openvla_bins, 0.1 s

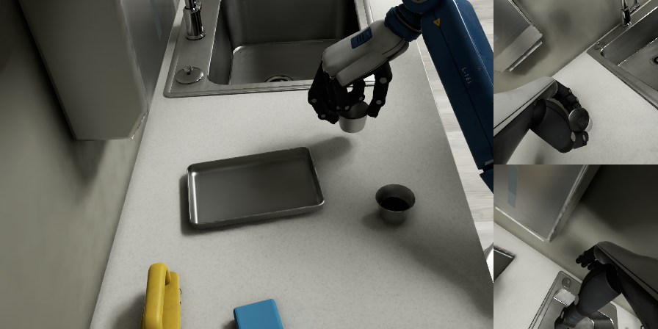R -25 -387 1103, 11 73 67, -99 5 11, 136, tips 21 -15 175, 30 148 177, 6 149 178, -18 150 173, -40 147 146. L 199 -106 1118, 11 73 67, 99 -5 -11, 53, tips 21 -26 177, 33 -100 178, 9 -100 178, -14 -58 85, -30 -58 77. Camera 771, -11 -73 -67

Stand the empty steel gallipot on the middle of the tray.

128 128 128 128 128 128 255 128 128 128 128 128 128 128 128 128 128 128 128 128 128 128 128 126 126 128 128 128 71 128 128 128 128 128 128 128 128 128 128 128 126 128 128 127
